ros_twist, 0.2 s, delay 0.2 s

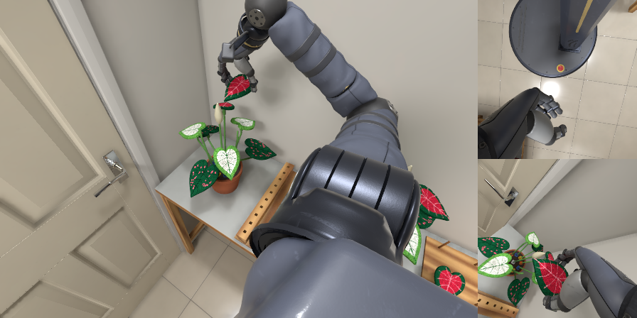R 397 -522 1314, -11 -28 -95, 99 -8 -10, 68, tips 16 6 124, 24 89 125, 6 90 125, -10 42 57, -22 41 52. L -95 308 594, -61 52 -59, -40 44 80, 21, tips 15 -29 124, 21 -64 125, 4 -65 125, -12 -65 122, -28 -67 109. Base. Head -56 49. Camera 96 -65 1636, 37 -55 -75, -83 -56 0

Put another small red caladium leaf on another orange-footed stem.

right_twist: {linear: {x: 0.000, y: 0.000, z: 0.000}, angular: {x: 0.00, y: 0.00, z: 0.00}}
right_gripper: {position: 0.054}
right_thumb: {thumb_x: 0.000, thumb_y: 0.000, thumb_z: 0.000}
right_index: {index_x: 0.000, index_y: 0.000, index_z: 0.000}
right_middle: {middle_x: 0.000, middle_y: 0.000, middle_z: 0.000}
right_ring: {ring_x: 0.000, ring_y: 0.000, ring_z: 0.000}
right_little: {little_x: 0.000, little_y: 0.000, little_z: 0.000}
left_twist: {linear: {x: 0.000, y: 0.000, z: 0.000}, angular: {x: 0.00, y: 0.00, z: 0.00}}
left_gripper: {position: 0.021}
left_thumb: {thumb_x: 0.000, thumb_y: 0.000, thumb_z: 0.000}
left_index: {index_x: 0.000, index_y: 0.000, index_z: 0.000}
left_middle: {middle_x: 0.000, middle_y: 0.000, middle_z: 0.000}
left_ring: {ring_x: 0.000, ring_y: 0.000, ring_z: 0.000}
left_little: {little_x: 0.000, little_y: 0.000, little_z: 0.000}
cmd_vel: {linear: {x: 0.207, y: 0.000}, angular: {z: 0.00}}
head: {pan: 0.00, tilt: 0.00}
